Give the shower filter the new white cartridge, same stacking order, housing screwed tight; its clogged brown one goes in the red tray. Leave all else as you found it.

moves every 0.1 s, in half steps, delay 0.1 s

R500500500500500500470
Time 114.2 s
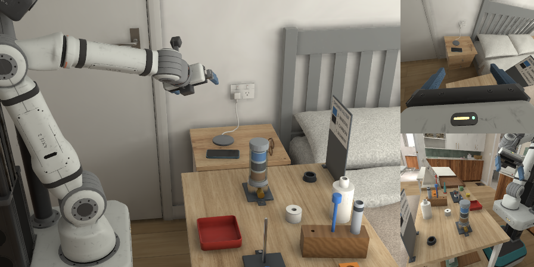C526 R491624575528554579595471486110e390575496

R509504496494502502500
R521510493488504507500
R537518489479504511500
R548524485471506514500
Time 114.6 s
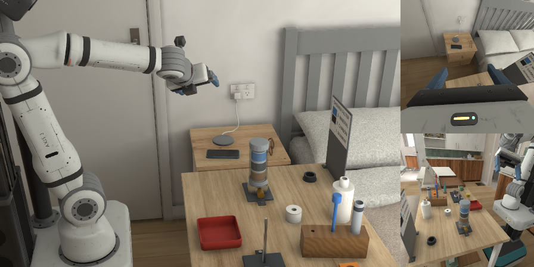C526 R494625574528560575595473486092e392574496

R553526482466508516500
R553524482466508516500
R553524482466508516500
R552524480466508516500
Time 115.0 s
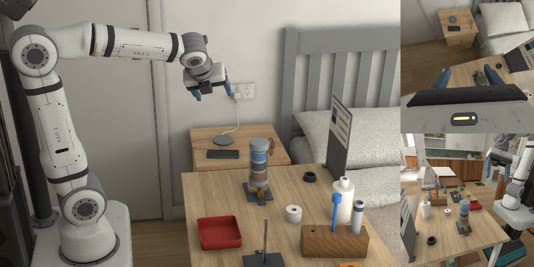C526 R505630570523579557597481487080e405571501

R552524480466508516500
R552524480466508516500
R554524480466508516500
R558526478466508518500
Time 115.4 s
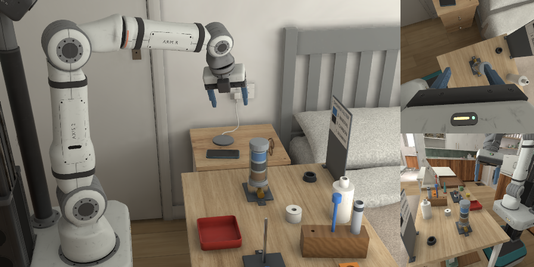C526 R517635566515593533598490485080e421571508

R556528479466508518500
R552530479466508516500
R541530483470506512500
R529532486477504512500
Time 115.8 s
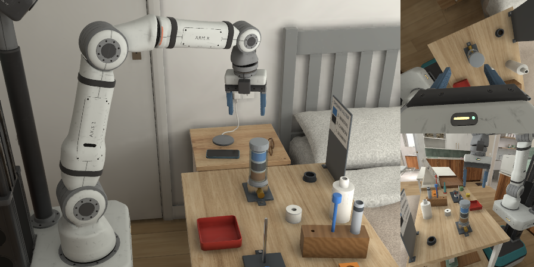C526 R528641562504600509598498481080e440574517

R516528491486502508500
R507522497
R500514500
hold
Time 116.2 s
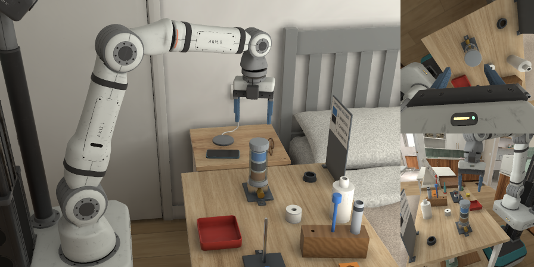C526 R531647560500600500598500480080e448577521

hold
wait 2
R502502499
R510520498
R519540499
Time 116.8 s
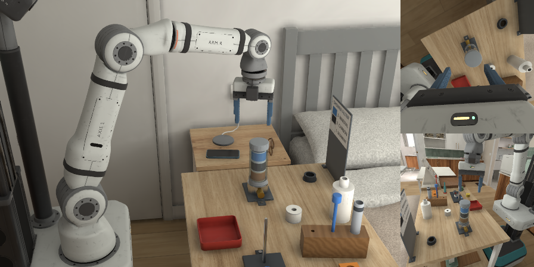C526 R531647561500600500598500480080e448577521

R523556499
R521562498
R513562499
R504554500499500498486
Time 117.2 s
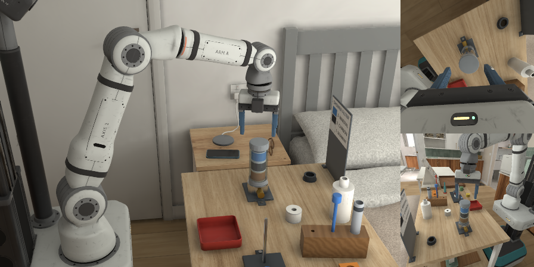C526 R535658560500600500598501480080e453579522

R500542500
R500530500
R500516500
hold
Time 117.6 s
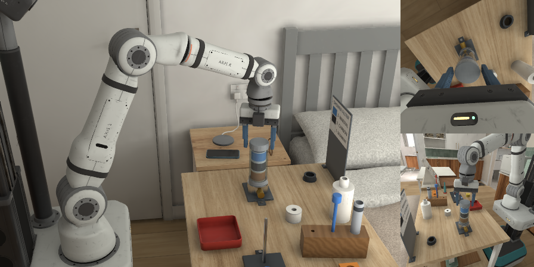C526 R536668560500600500598500480066e456580524

hold
R500500500500500500479
hold
hold
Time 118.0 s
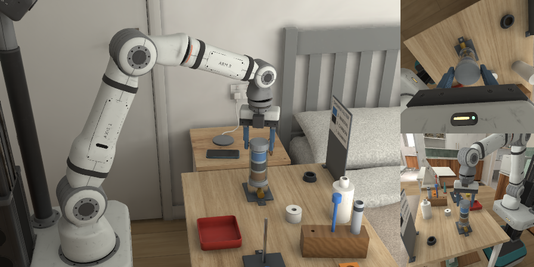C526 R536668560500600500598500480057e456580524

hold
hold
hold
R500500500500472500500
R500500500500440500500
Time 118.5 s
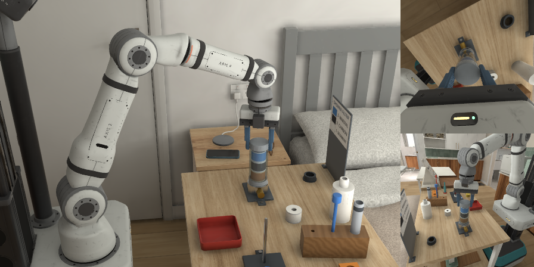C526 R536668560500600500598500482055e456580524

R500500500500410500500
R500500500498394501500
R500500500498386501500
R500500500497386499500
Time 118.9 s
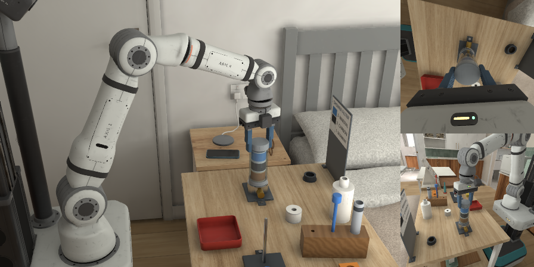C526 R536668560500600500589500546055e456580524

R500500500497386499500
R500500500497386499500
R500500500497386499500
R500500500497386499500
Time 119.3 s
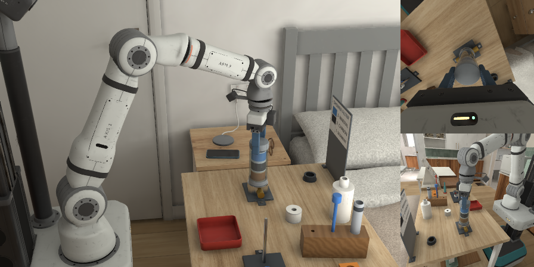C526 R536668560500600501525499597055e456580523

R500500500499384498500
R501500502499384498500
R501500502499386498500
R501500502499386498500
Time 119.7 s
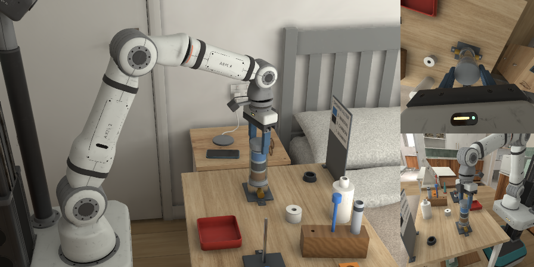C526 R536668560499600501445499583055e456580523

R501500502498386496500
R501500502498386496500
R501500502499386498500
R501500502501386497500
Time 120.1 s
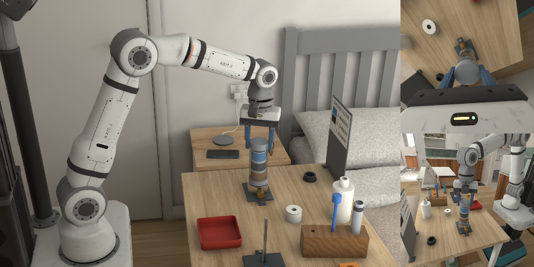C526 R536668560499600500401499515055e456581524

R501500502501386497500
R499500503501386497500
R499500503501386497500
R499500503501386497500
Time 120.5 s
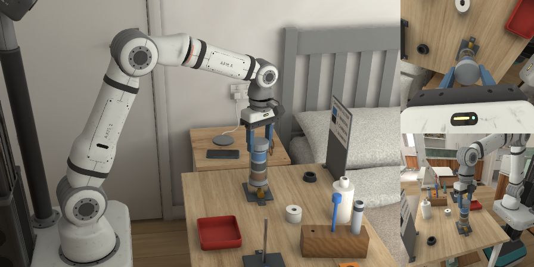C526 R536668560499600499422499437055e456581524

R499500503501386497500
R499500503502388499500
R499500503502402499500
R499500503502422499510
